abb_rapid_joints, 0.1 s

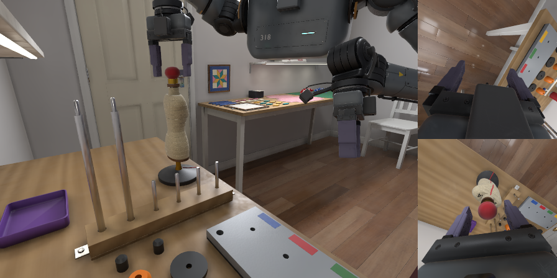R joints 126 35 -120 115 -71 23 148, 443 -178 293, 0 0 -100, -31 95 0, 70. L joints 0 43 -43 142 30 -108 111, 329 224 123, 31 18 -93, 95 -10 30, 94. Torso joints 424. Base. Camera 860 217 297, -78 -54 -31, -56 83 -2
T_ROB_R: MoveAbsJ [125.9,34.5,-119.5,114.9,-70.8,23.0,148.4], vmax, fine, tool0;
T_ROB_R: g_MoveTo 70.2;
T_ROB_L: MoveAbsJ [-0.5,43.1,-43.0,141.8,29.5,-108.1,110.6], vmax, fine, tool0;
T_ROB_L: g_MoveTo 94.0;
Set_torso [424.4];
Set_base [0.0,0.0,0.0];

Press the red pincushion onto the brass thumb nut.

T_ROB_R: MoveAbsJ [125.9,34.5,-119.5,115.0,-70.8,23.0,148.5], vmax, fine, tool0;
Set_base [-0.1,0.0,0.0];
